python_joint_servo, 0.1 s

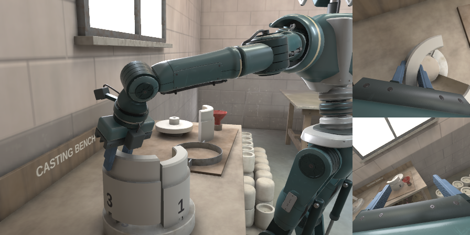R joints -33 28 76 134 -63 76 -26, 279 -387 385, 82 52 -22, 48 -85 -20, 110. L joints 100 117 -108 45 -62 70 -72, 95 813 189, 44 5 -90, 10 -99 -1, 30. Torso joints 479. Base. Camera -453 1074 434, 76 -60 -23, -62 -79 1
right.servo_j([-0.573, 0.488, 1.326, 2.340, -1.108, 1.332, -0.449])
right.gripper.move(0.110)
left.servo_j([1.747, 2.045, -1.885, 0.788, -1.078, 1.227, -1.264])
left.gripper.move(0.030)
torso.move(0.479)
base.move(0.000, 0.000, 0.000)

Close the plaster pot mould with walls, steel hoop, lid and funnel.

right.servo_j([-0.572, 0.486, 1.325, 2.334, -1.107, 1.334, -0.454])
left.servo_j([1.732, 2.052, -1.865, 0.802, -1.078, 1.234, -1.256])
left.gripper.move(0.000)
